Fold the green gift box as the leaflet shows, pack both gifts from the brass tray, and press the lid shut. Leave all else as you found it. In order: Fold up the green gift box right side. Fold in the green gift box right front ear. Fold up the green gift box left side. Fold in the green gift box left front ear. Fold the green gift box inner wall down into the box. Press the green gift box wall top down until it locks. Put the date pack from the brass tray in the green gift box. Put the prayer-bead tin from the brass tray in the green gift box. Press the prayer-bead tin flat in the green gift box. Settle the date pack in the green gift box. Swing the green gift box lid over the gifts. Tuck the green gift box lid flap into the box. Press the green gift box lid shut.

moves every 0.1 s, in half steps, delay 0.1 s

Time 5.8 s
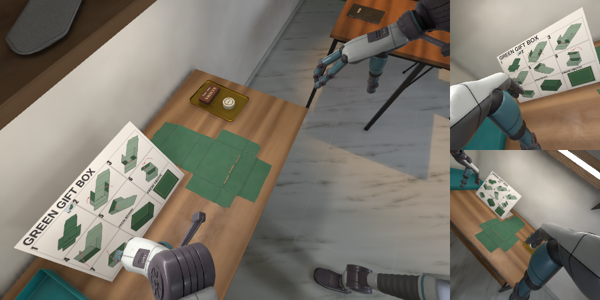C560 R580617370500600500403500523119t521486652i530630654m506630655e677477347 L450658263500600500598500482119t522514652i530370654m506370654e520604150

L511500447498496498500 B511490490
L511500447498496498500 B511490489
L511498445500496500500e511494447 B512489489
L513498441500494500500e511494445 B513489488
L512498439500494500500e513494443 B513488488
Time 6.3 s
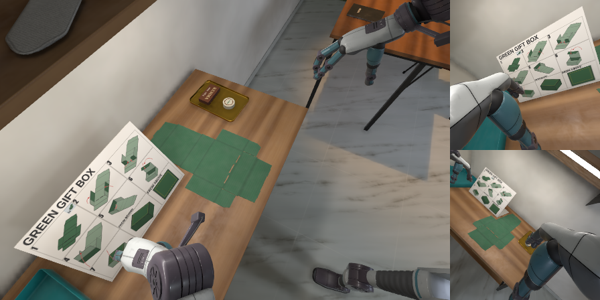C560 R581617378500600500404500526119t521486652i530630654m506630655e678477352 L450658262500600500598500482119t522514652i530370654m506370654e516605148

L512502437e515498443 B513488487
L510500435500496500500e515496441 B513488487
L514498435500494498500 B514488487
L516502435498494498500 B514488487
L512500435498494500500 B514487487
